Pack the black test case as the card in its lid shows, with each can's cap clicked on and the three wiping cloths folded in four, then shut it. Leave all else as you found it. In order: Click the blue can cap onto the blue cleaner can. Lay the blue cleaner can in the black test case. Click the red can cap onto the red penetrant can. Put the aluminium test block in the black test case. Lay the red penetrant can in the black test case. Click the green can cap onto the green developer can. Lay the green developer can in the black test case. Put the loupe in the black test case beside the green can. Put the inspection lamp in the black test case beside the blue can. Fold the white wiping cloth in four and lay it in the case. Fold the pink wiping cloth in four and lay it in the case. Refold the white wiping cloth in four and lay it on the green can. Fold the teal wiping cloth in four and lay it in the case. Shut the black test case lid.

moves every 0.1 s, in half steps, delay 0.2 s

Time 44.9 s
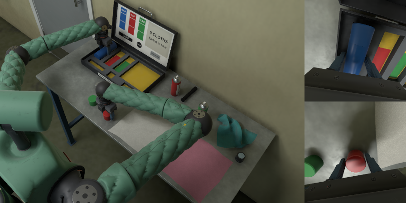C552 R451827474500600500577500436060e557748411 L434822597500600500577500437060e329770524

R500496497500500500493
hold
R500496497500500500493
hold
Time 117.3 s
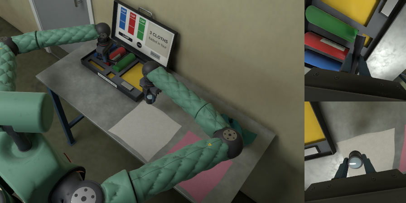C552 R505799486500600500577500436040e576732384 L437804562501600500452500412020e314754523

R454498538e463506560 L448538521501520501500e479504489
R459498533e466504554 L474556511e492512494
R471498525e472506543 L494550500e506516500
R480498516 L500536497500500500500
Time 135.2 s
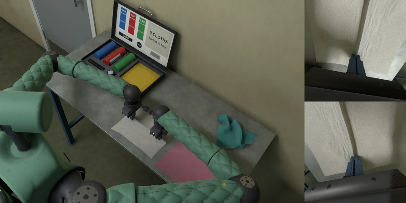C552 R522829442500600500563500578002e590746340 L485829472500600500436500423002e371778526

R499502499
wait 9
R497494497 L497494497
R496486496 L497486497
R496474496 L496474496
R496464493e501482501 L495462494e505482506
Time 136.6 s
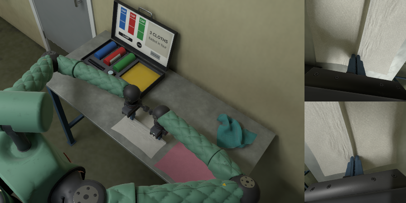C552 R522828442500600500563500578002e590746340 L485828472500600500436500423002e371778526

R495456491 L495454494e507478507
R495450491 L495450491e507478507
R493448490 L493450490
R492450488 L492452488
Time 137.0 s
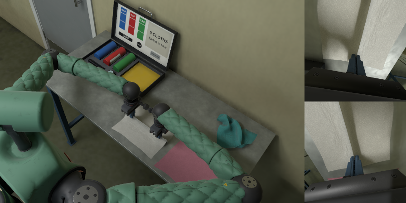C552 R521821441500600500563500578002e591741338 L484821471500600500436500423002e372773527

R490452487 L490452487
R489452486 L489452486
R488454481 L488452484
R486452483 L486452483
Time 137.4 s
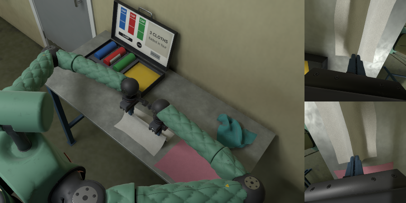C552 R520811438500600500563500578002e591737336 L483811468500600500436500423002e373769528

R485452481e500478497 L485454481e503494503
R486456483e500478497 L485456481e507480504
R486458483 L486458483e505478506
R488464484 L488462487
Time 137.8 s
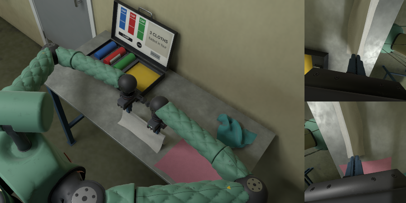C552 R517801435501600500563500578002e591732334 L480802465500600500437500423002e374765529

R492470488 L490472490
R493480493 L493480493
R496488496
L496496498
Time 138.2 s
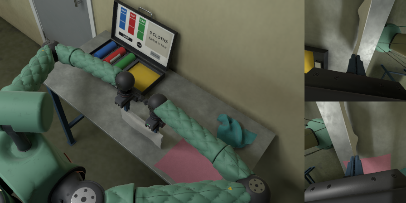C552 R516795432500600500563500578002e591729332 L478795462500600500437500423002e375762530

hold
hold
hold
hold
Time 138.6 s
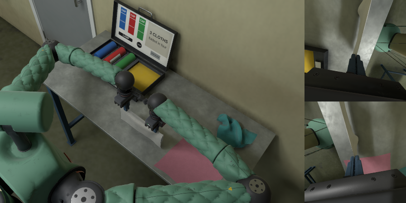C552 R515794432500600500563500578002e591729332 L478794462500600500437500423002e375762530

hold
hold
hold
hold
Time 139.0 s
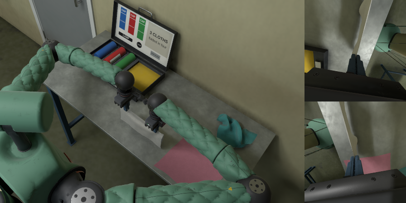C552 R515794432500600500563500578002e591729332 L478794462500600500437500423002e375762530

hold
hold
hold
hold
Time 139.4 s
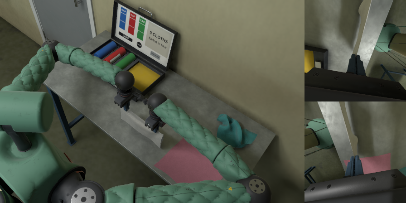C552 R515794432500600500563500578002e591729332 L478794462500600500437500423002e375762530

hold
hold
R500502503499500501500 L500502503
R504508507 L504506507499500501500
R510514513497502503500 L510512513496500501500
